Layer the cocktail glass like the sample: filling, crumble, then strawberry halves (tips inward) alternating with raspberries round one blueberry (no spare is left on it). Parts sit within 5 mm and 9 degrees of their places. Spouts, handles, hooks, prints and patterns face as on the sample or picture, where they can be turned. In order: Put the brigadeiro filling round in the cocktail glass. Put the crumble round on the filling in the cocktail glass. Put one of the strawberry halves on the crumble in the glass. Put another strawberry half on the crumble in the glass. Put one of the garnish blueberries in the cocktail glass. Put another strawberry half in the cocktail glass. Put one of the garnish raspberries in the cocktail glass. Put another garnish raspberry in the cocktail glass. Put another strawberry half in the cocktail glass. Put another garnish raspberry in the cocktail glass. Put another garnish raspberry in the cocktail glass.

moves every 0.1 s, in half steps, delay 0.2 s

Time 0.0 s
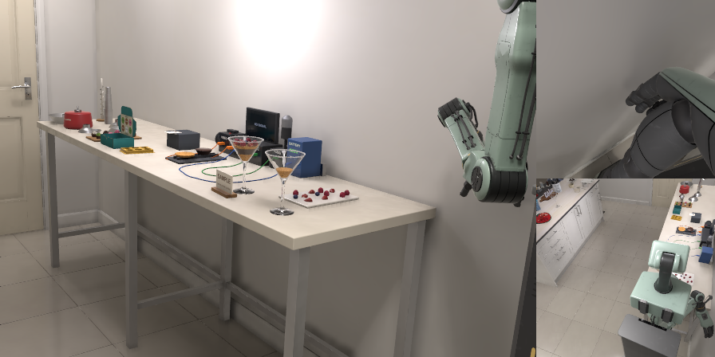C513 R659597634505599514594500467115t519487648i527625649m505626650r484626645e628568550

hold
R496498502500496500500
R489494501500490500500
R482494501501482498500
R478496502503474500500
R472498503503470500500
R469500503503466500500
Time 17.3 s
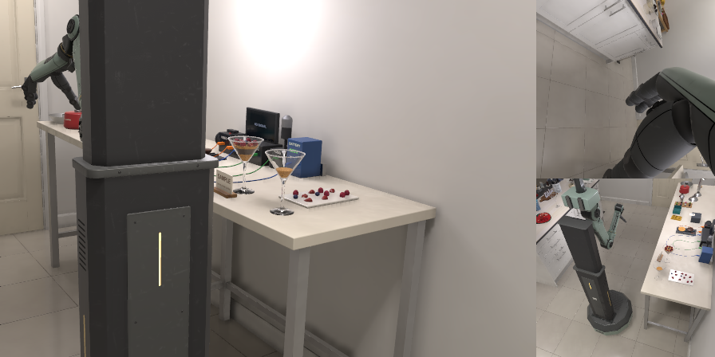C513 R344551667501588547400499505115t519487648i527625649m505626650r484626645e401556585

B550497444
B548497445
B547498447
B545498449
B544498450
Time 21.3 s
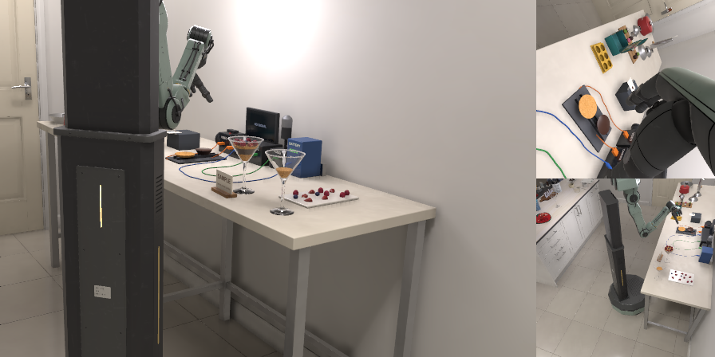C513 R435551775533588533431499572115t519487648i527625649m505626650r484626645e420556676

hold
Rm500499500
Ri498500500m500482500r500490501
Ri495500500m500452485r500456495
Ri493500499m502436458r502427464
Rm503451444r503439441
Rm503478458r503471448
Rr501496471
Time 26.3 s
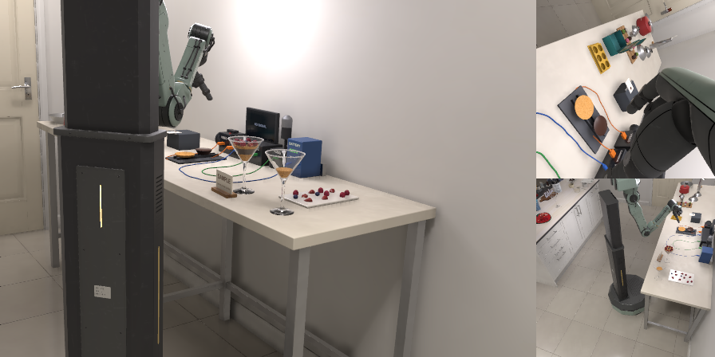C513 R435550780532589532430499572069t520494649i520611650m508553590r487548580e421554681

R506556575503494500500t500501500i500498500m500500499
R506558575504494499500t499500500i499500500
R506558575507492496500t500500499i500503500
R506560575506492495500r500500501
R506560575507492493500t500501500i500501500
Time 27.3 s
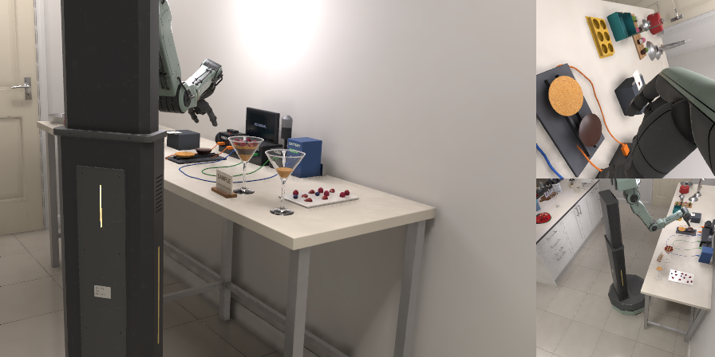C513 R437581821532586539423500563057t520504649i520608650m508553589r487548580e424545701

R502550536506496498500
R501542516
R501524504
R500506500
hold
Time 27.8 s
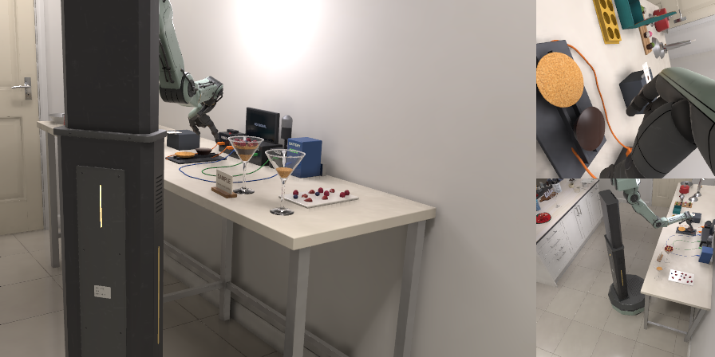C513 R438595834532584543421499561057t519505649i520608650m508553589r487548580e425539710

hold
R496520504
R490540509
R485550510
R482554510
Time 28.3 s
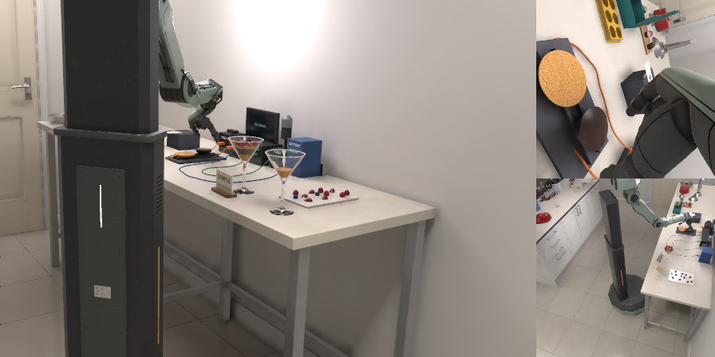C513 R437598834532584544421499561057t519505649i520608650m508553589r487548580e425539711

R487548506
R494534502
R500516500
R500504500
hold
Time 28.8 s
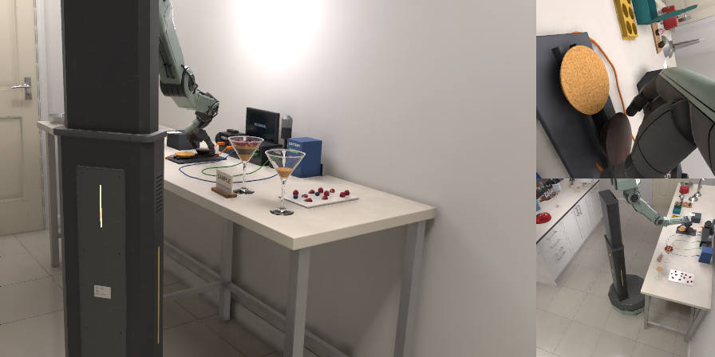C513 R434611836532584544421499561057t519505649i520608650m508553589r487548580e425535716

Rt500501500i500499500
Rt500504500i500496500
hold
Rt500504500i500496500
Rt500504500i500496500
Rt500504500i500496500
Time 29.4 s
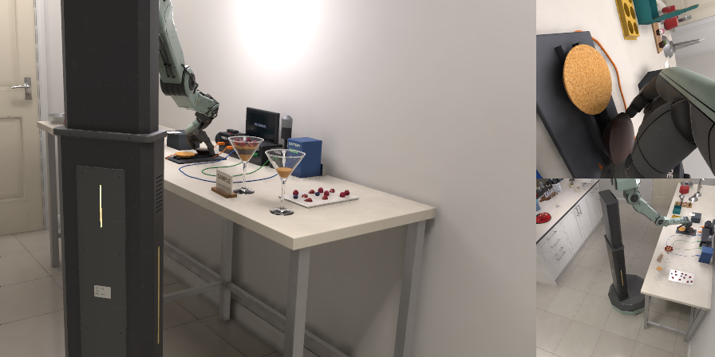C513 R434611836532584544421499561052t520508649i520604650m508553589r487548580e425534716

Rt500504500i500496500
Rt500504500i500496500
Rt500501500i500499500r500500499
Rt500502500i500498500m500500498r500501497
Rt500503500i500497500m500500496r500500497
R500494500r500500497
R500486500m500500497r500500497
R500478500i500497500
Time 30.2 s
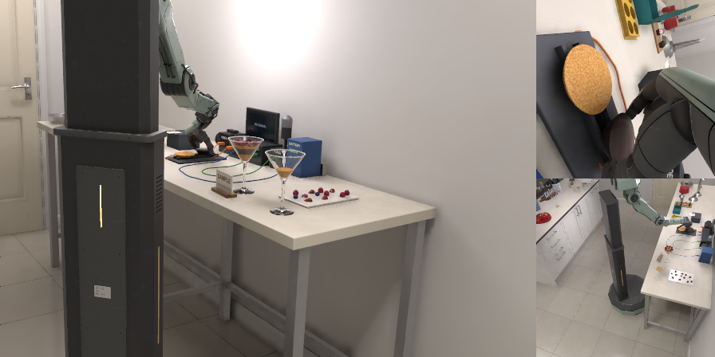C513 R434611836532584544421499561046t520512649i519600650m508553587r487549578e425534716

R500472500t500503500
R500466500r500501499
R500466500
R500480500
R500494500
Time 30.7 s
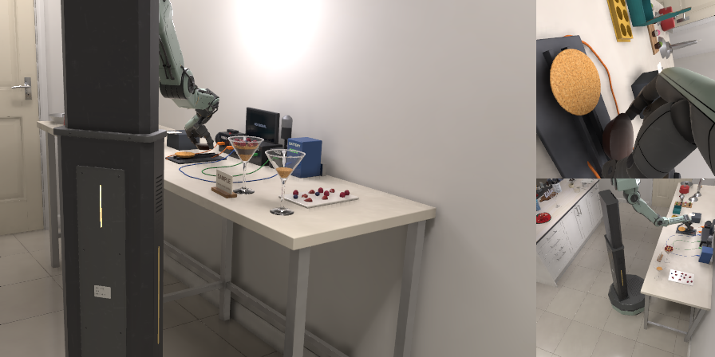C513 R434605836532584544421499561045t520512649i519599650m508553584r487549575e425536714

hold
hold
hold
R503484495500502500500
R509468486
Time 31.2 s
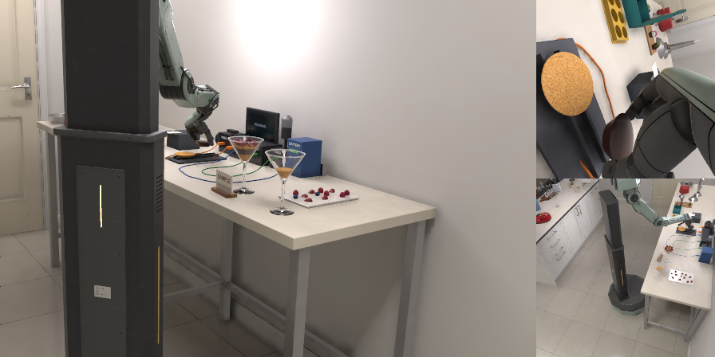C513 R434603836532584544421499561044t520513649i519599650m508553584r487550574e424537713

R516464470500504500500t499503500i500497500m500500499
R525466453500508500500
R533468441500510500500
R539468430500512500500
R544468423499512499500
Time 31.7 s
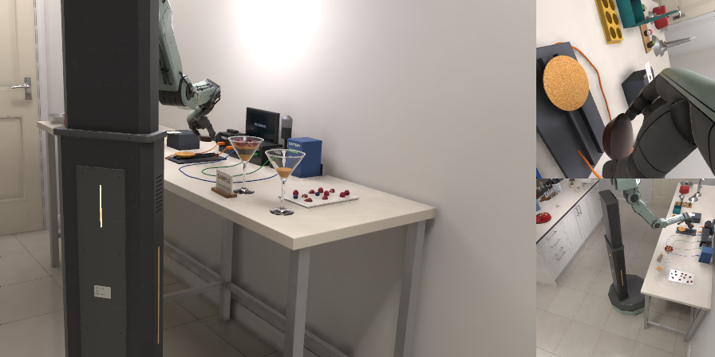C513 R437596830534584543423499564044t519513649i519598650m508553583r487550574e424542706

R546468419499512499500
R546468416500514500500
R546470413499516501500
R546470413497516500500
R546472416499514499500
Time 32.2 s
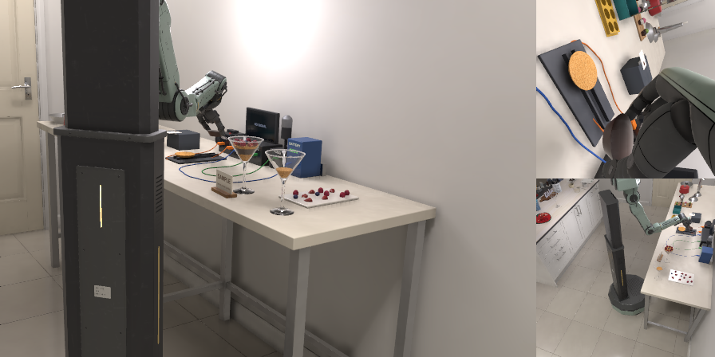C513 R449586809539584539431498572043t519513649i519598650m508553583r487550574e424552687

R545474415499514499500
R543474413499514499500
R543474413499516501500
R542474412499516501500
R541476410499514499500
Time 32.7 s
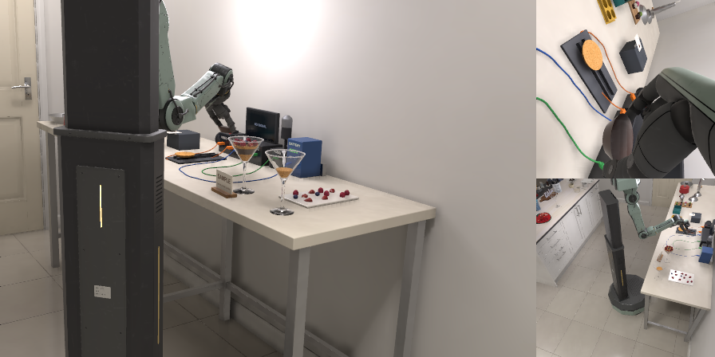C513 R462578785544583534441498580043t519514649i519598650m508553583r487550574e421557671

R541478410499514499500
R541480410497516500500
R539480409497516500500
R539480409499516499500
R538480410499516499500
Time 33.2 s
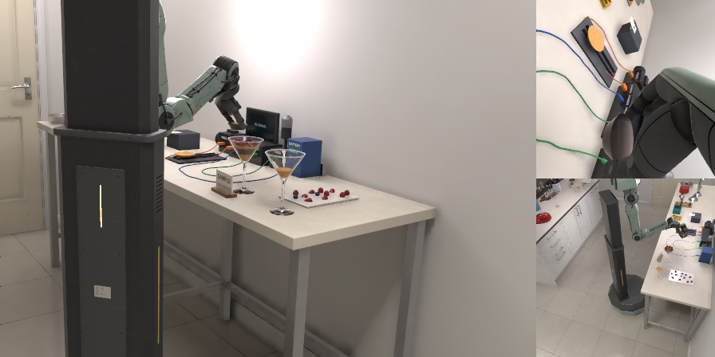C513 R473572760547584527452498588043t519514649i519598650m508553583r487550574e417559658

R536482409497516500500
R538484407497516500500
R538484407499516499500
R536486409499516499500
R537486406497516500500
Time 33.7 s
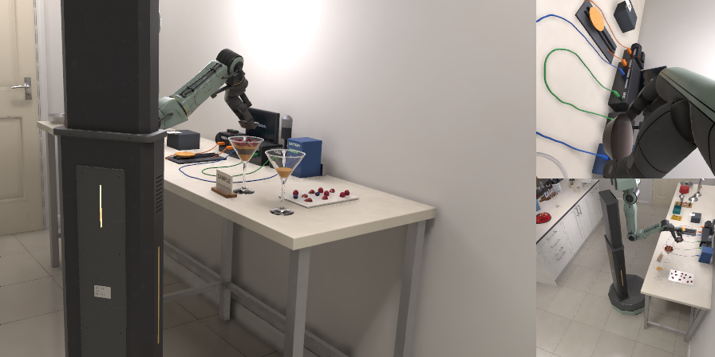C513 R484566734551584520466498594043t519514649i519598650m508553583r487550574e410560650

R537488406499516501500
R537488406499518501500
R537490406497518500500
R535492407497516500500
R534492406497516500500
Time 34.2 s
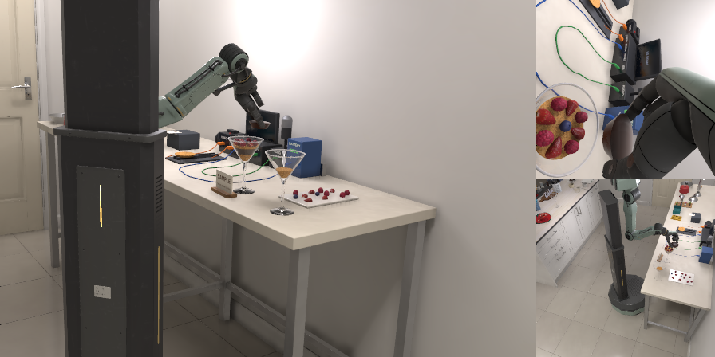C513 R493562708553584513480498598043t519514649i519598650m508553583r487550574e405559649

R535492404499518499500
R535494404499518499500
R535496404497516500500t500503500i500497500
R535496404497516500500
R535498407497516500500
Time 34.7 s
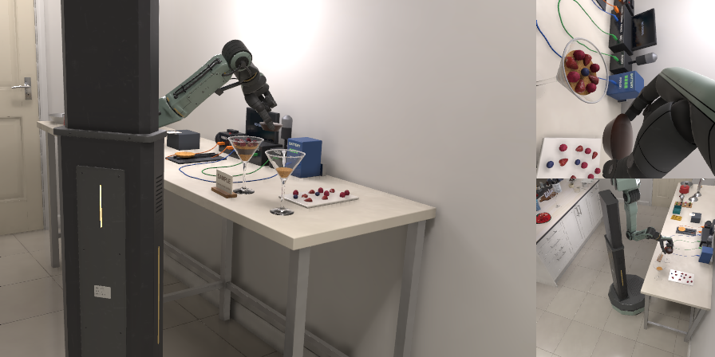C513 R502560682555584505495498600043t519514649i519598650m508553583r487550574e407560651

R533502414499516501500
R528506424499514501500
R524510433497512500500
R517520453497510500500
R510526475
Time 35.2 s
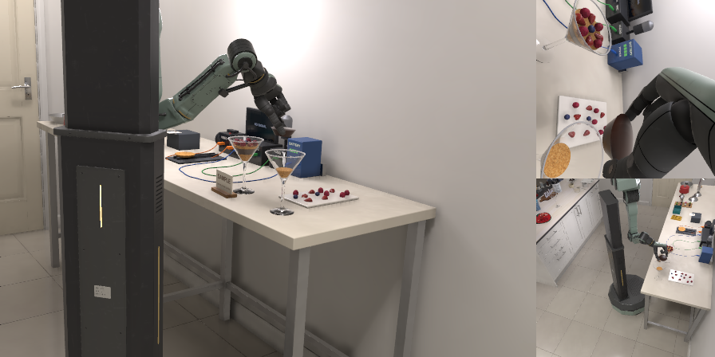C513 R511560657554584497508498600042t519514649i519597650m508553583r487550574e415560649

R505518490
R500506497
hold
hold
R499512501
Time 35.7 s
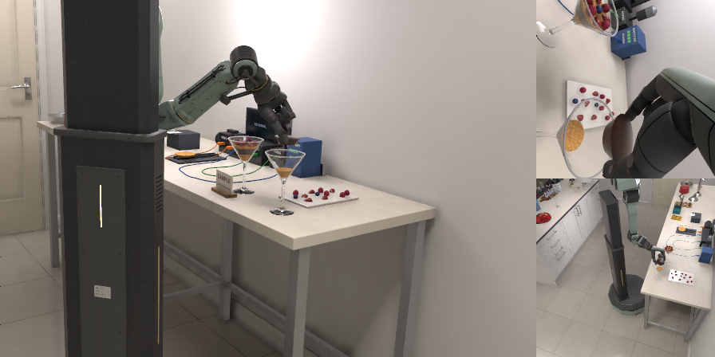C513 R513565650554584494513499599042t519514649i519597650m508553583r487550574e415559649

R497524503
R497530503
R497530503
R500524500
R500520500
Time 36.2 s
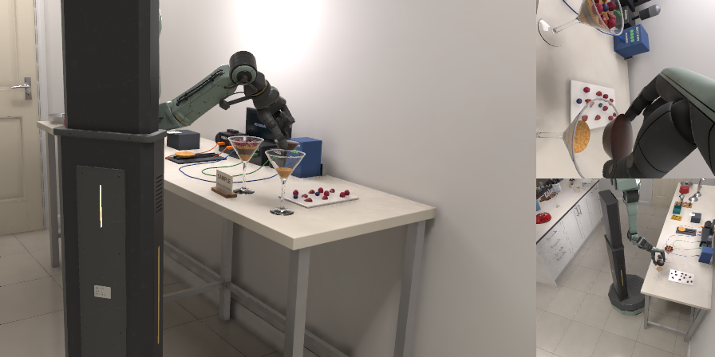C513 R513569650554584494513499599042t519514649i519597650m508553583r487550574e412560650

Rt500501500i500499500
Rt500499500i500501500
hold
Rt500499500i500501500
Rt500498500i500503500m500500501r500500501
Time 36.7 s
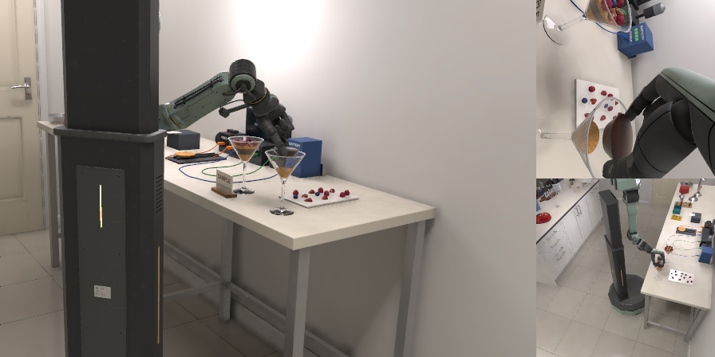C513 R513573651554584494513499599043t519514649i519598650m508553583r487550574e410560651

Rt500497500i500504500m500500503r500499503
Rm500500505r500499504
Rr500499504
Rm500500503
hold
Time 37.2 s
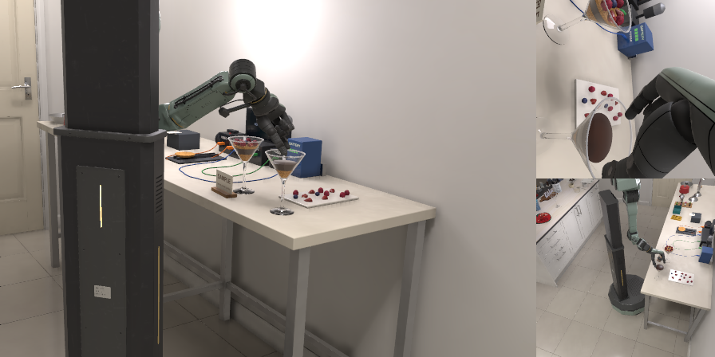C513 R513573651554584494513499599047t519511649i519602650m508553586r487549577e410560651

hold
R500488500t500497500i500503500
R498476504t500493500i500507500
R489468521501496501500t500490500i500509500
R476470540500492503500t500491500i500508500
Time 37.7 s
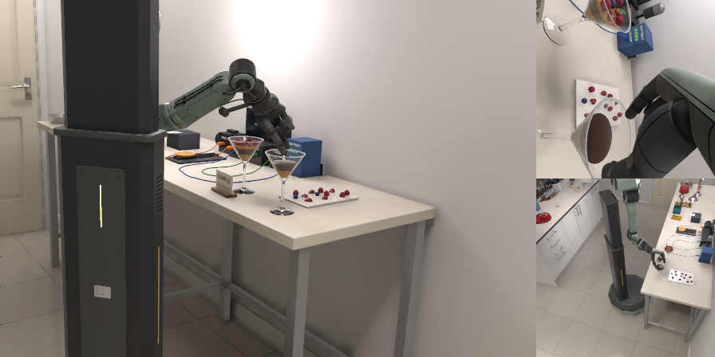C513 R513572651554584494513499599049t519510649i519603650m508553589r487548579e410560651

R465474560501488504500
R456482577502484506500
R451488586500482506500
R451490589500480506500
R451492589502480506500
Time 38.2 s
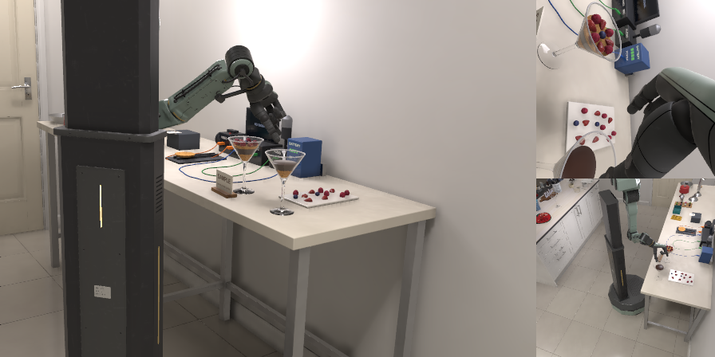C513 R506565664552586499504499600066t519499649i519613650m508553589r487548579e409560651

R451496589501480504500
R452498591503480503500
R451500592503482503500
R451502592501482501500
R451506589503480500500
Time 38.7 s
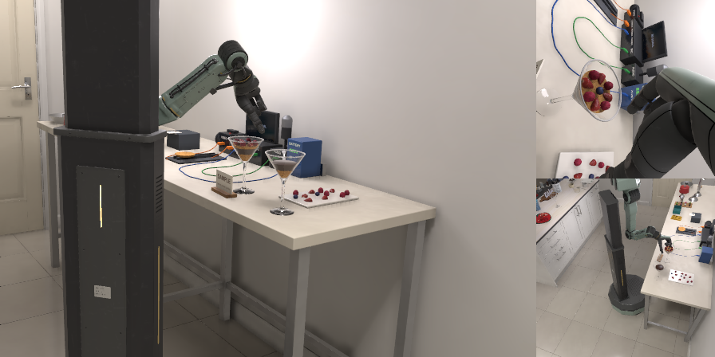C513 R492563689548588507486500599066t519498649i519613650m508553589r487548579e402559650

R451508589504480499500
R452510591503482497500
R452512591503482497500
R451514592504480496500
R451516592504480496500
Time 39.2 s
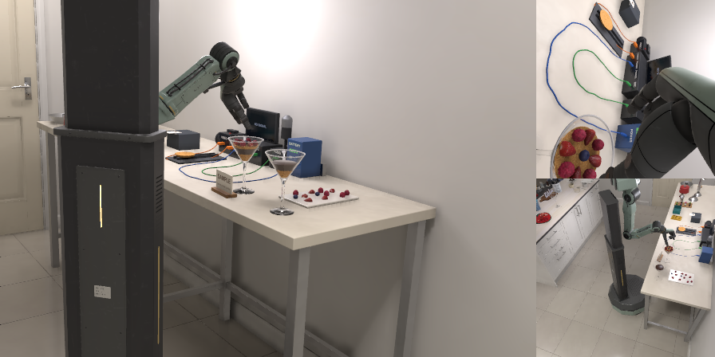C513 R478565714547587514470500595066t519498649i519613650m508553589r487548579e401559645

R452518591504482496500
R454520589506482495500
R454522589506482495500
R454524589506480495500
R451524589506480495500
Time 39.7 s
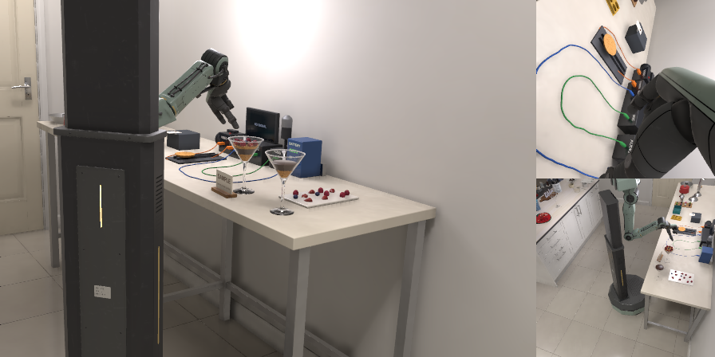C513 R465569739547585524455500589066t519498649i519613650m508553589r487548579e405559644

R452526588506482498500
R452526588504482499500
R451528586504480499500
R450528588504480499500
R451528586503480500500
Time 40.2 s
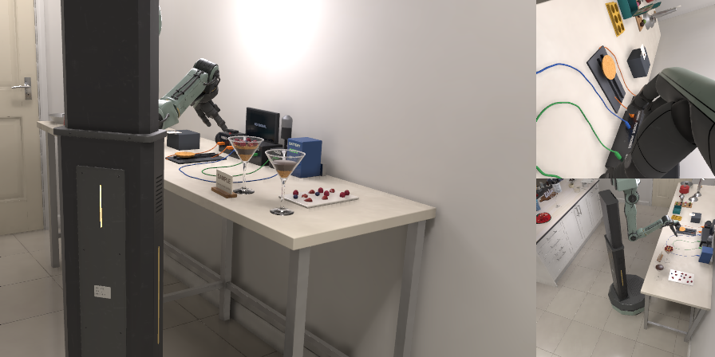C513 R452576764546582534440500580066t519498649i519613650m508553589r487548579e411560651

R451530586503480500500
R451532586501480501500
R450532585501480501500
R451530584500480503500
R450532582499480501500
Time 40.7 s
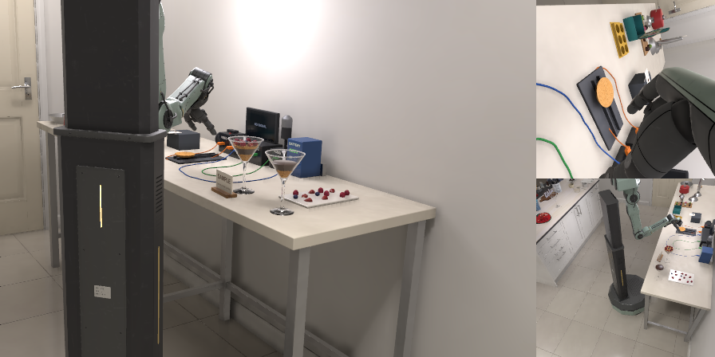C513 R437584788539581543427500568066t519498649i519613650m508553589r487548579e416558666

R448534583500480503500
R450538582498480504500
R455540575497482503500
R461542564497484503500
R475544544500490503500
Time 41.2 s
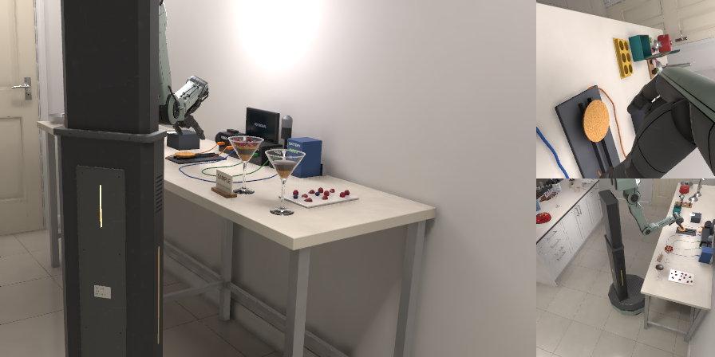C513 R423593811530583548416499554066t519498649i519613650m508553589r487548579e418553687

R486540523501494501500
R497526508
hold
hold
hold
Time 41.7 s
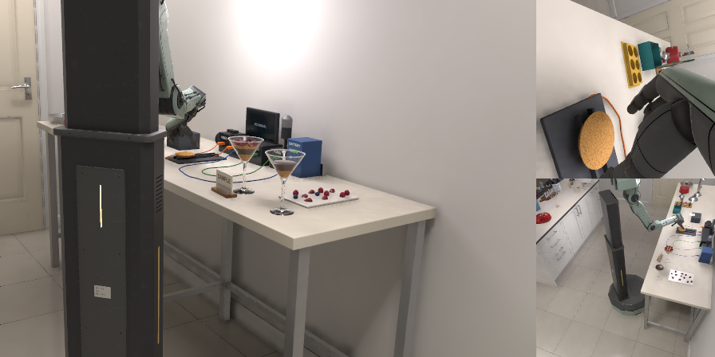C513 R416604821525584549411499546066t519498649i519613650m508553589r487548579e418548698

R501514501
R500528503
R500534503
R501536501
R500532500
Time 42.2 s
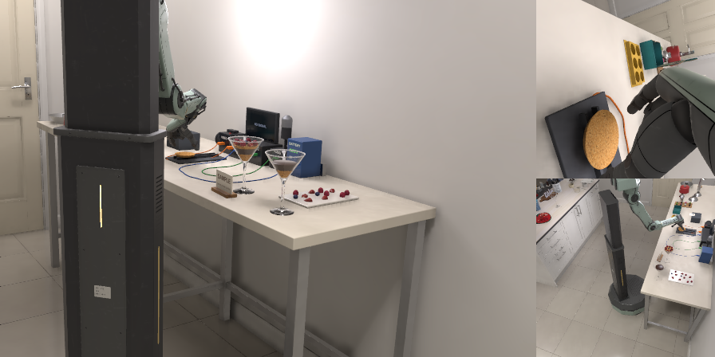C513 R416607821525584549411499546066t519498649i519613650m508553589r487548579e418547699

R500522500
R500512500
hold
hold
hold
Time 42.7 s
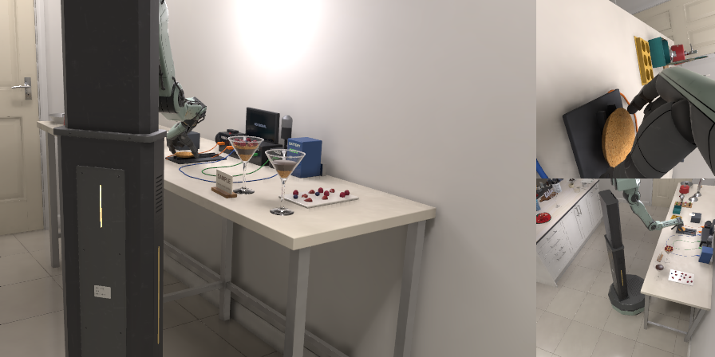C513 R416614822525584549411499546066t519498649i519613650m508553589r487548579e418546700

Rt500503500i500497500
hold
Rt500503500i500497500
Rt500503500i500497500
hold
Rt500503500i500497500
Rt500503500i500497500
hold
Rt500503500i500497500
Rt500499500i500501500
Rt500501500i500499500m500500499r500500499
R500498500m500500497r500501497
R500494500m500500496r500500497
R500488500t500502500i501498500m500500496r500501497
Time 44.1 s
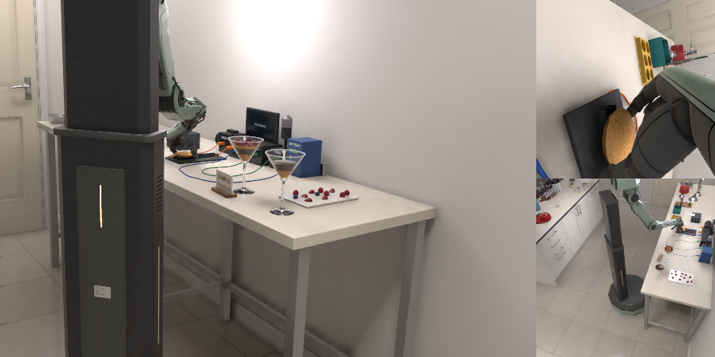C513 R416614822525584549411499546055t520505649i519606650m508553589r487548579e419546700

R500478500
R500472500i500498500
R500468500t500502500r500500499
R500468500
R500480500i500498500
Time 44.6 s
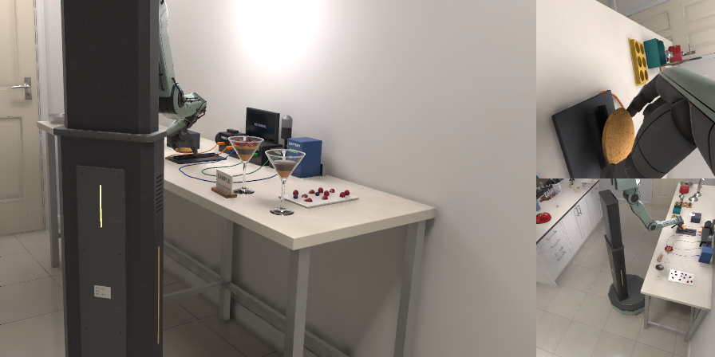C513 R416609822525584549411499546054t520506649i520605650m508553584r487550575e418547699

Rt500502500m500500499
R500500500
Rt500503500i500498500
R501496499
R503482495
R506468486
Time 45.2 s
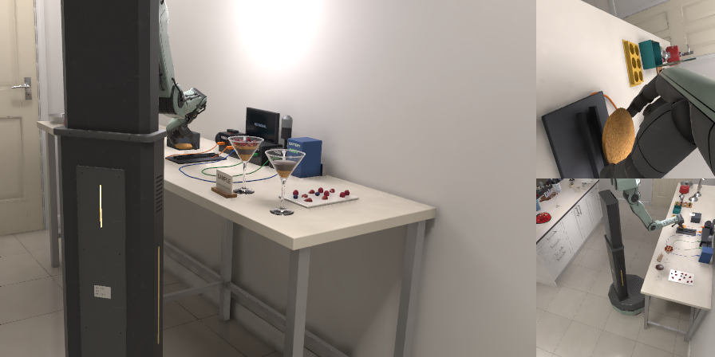C513 R416605822525584549411499546054t520506649i519605650m508553583r487549574e418547699

R517462471500504500500
R527462455500506500500
R535462440499508501500i500497500
R542460430499510501500
R546462422500510500500
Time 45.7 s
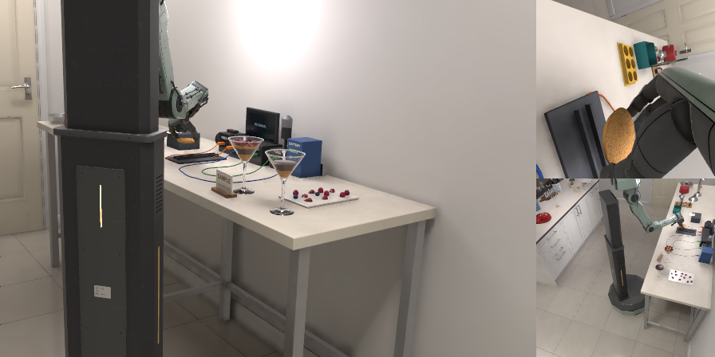C513 R420597815526584549412499548053t520507649i519605650m508553583r487549574e419550692

R550464418500510500500
R550464415499510499500
R550464415499512499500
R550466415499512499500
R550466415497512500500
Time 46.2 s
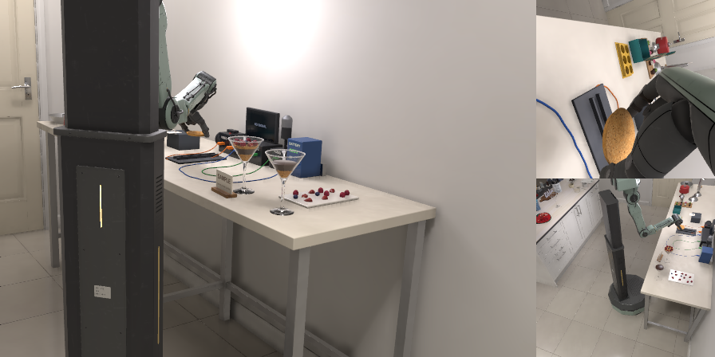C513 R433587794529584546417498556053t520507649i519605650m508553583r487549574e418557674

R550468415497512500500
R550470415499514499500
R550470415500514500500
R552470414500514500500
R552472414499514499500
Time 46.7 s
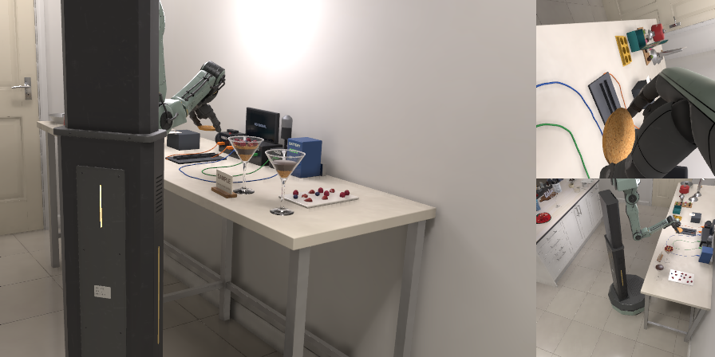C513 R447577770535584542424499565053t520507649i519605650m508553583r487549574e415559659

R552474414497514500500
R552476414497514500500
R552476414499516499500
R550478412499518499500
R552478411497518500500
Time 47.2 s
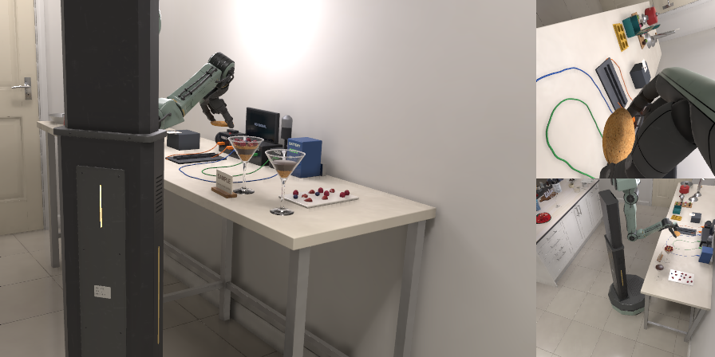C513 R461569746539584538433498574053t520507649i519605650m508553583r487549574e410560649

R552480411497518500500
R552482411497520500500
R550484412497520500500
R550484412499522499500
R552486411499524499500
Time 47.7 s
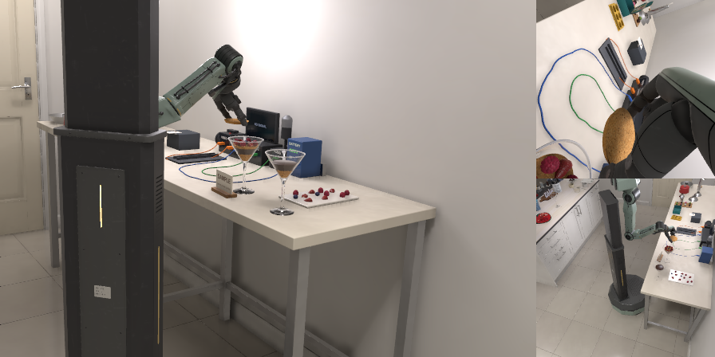C513 R475563721545584531446498584053t520507649i519605650m508553583r487549574e404559647

R551488409497524500500
R552488411497524500500
R553490410497526500500
R552492408497528500500
R551492409497530500500t499503500
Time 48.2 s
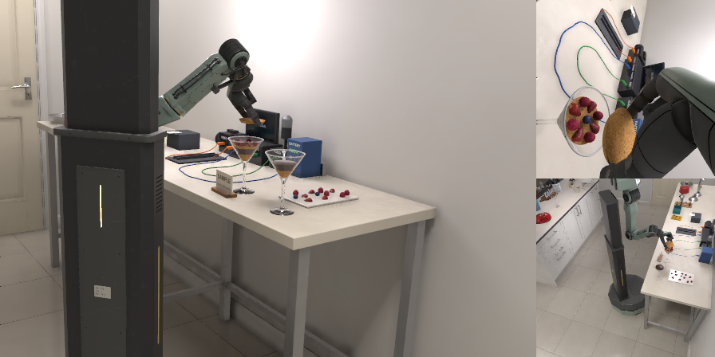C513 R488559696550584521464498593053t520507649i519605650m508553583r487549574e405559650

R551494409499530499500
R551496409499530499500
R550498412497530500500
R549500416497530500500
R543506425497526500500
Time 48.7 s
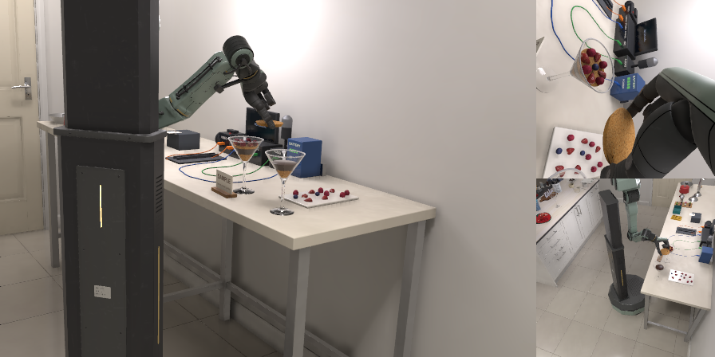C513 R502558671554584508490498599053t519507649i519605650m508553583r487549574e412560650

R535512437497522500500
R524522457499516499500
R514530477499508499500
R505522490499504499500
hold
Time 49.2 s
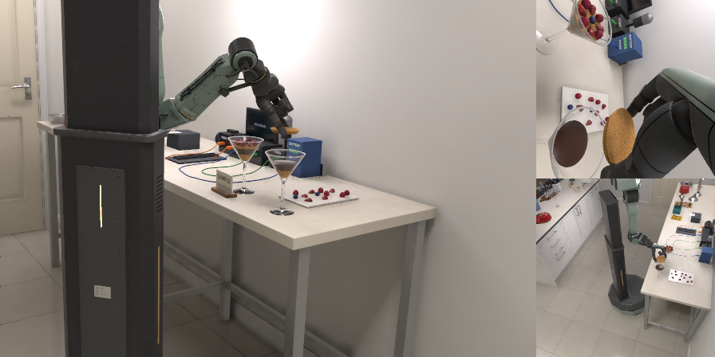C513 R512560652554584495511498599053t519507649i519605650m508553583r487549574e416559648

hold
hold
R500512500
R501524501
R501528501
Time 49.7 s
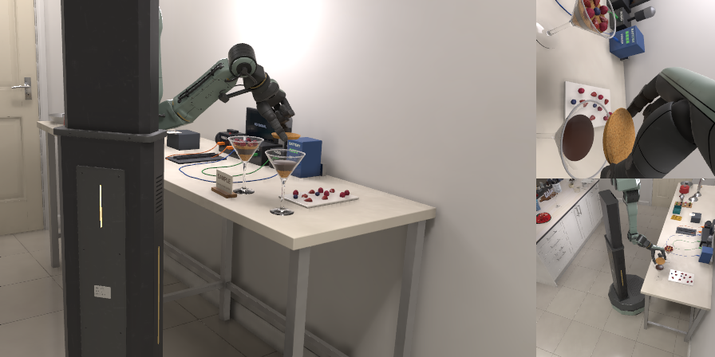C513 R513563650554584494513499599053t519507649i519605650m508553583r487549574e415560649

R500528500
R500526500
R500518500t500502500
R499510501t500501500i500499500
Rt500499500i500501500
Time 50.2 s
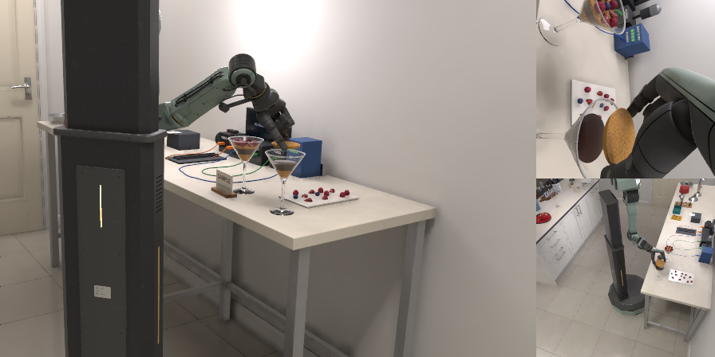C513 R513570651554584494513499599053t519507649i519605650m508553583r487549574e411560650

hold
Rt500499500i500501500
Rt500499500i500501500
Rt500499500
hold
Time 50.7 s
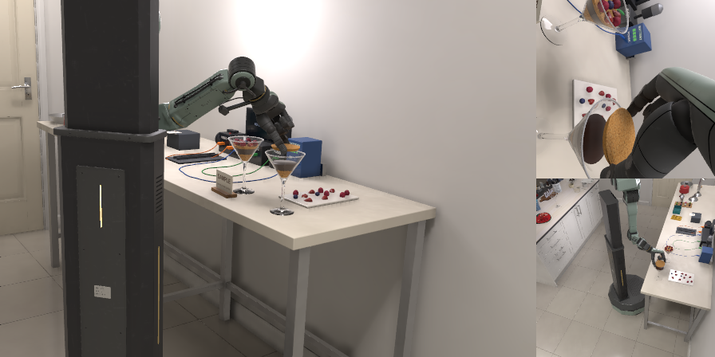C513 R513572651554584494513499599055t519506649i519606650m508553583r487549574e410560651

Ri500501500m500500503r500499502
Rm500500504r500499504
Rm500500505
R500496500t500501500i500498500m499500504r500500503
R504482504500498503500t500504500i500494500r500500502
